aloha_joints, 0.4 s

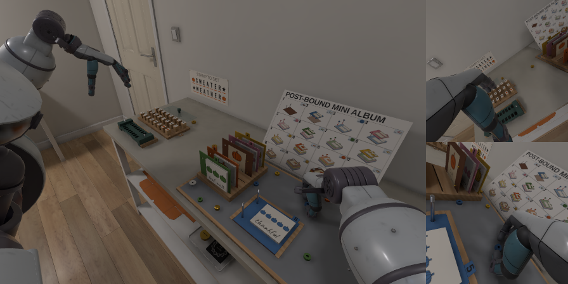R joints 118 58 -87 103 78 -48 10, 802 -215 791, 3 2 -100, 79 61 4, 15, tips 24 34 133, 26 82 135, 9 55 93. L joints 10 77 70 125 89 -98 23, 490 527 1083, 0 0 -100, -100 0 0, 119, tips 21 14 152, 30 -130 154, 6 -130 154. Torso joints 269. Base. Camera 279 -374 1353, 53 65 -55, 76 -65 -3
[0.171, 1.347, 1.230, 2.181, 1.550, -1.712, 0.401, 1.00, 0.021, 0.014, 0.152, 0.030, -0.130, 0.154, 0.006, -0.130, 0.154, 2.065, 1.011, -1.521, 1.805, 1.366, -0.840, 0.178, 0.12, 0.024, 0.034, 0.133, 0.026, 0.082, 0.135, 0.009, 0.055, 0.093, 0.269, 0.000, 0.000, 0.000]

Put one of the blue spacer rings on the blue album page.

[0.171, 1.346, 1.230, 2.181, 1.550, -1.712, 0.401, 1.00, 0.021, 0.014, 0.152, 0.030, -0.130, 0.154, 0.006, -0.130, 0.154, 2.064, 1.012, -1.521, 1.809, 1.364, -0.841, 0.181, 0.06, 0.024, 0.039, 0.133, 0.026, 0.077, 0.135, 0.009, 0.055, 0.093, 0.269, 0.000, 0.000, 0.000]
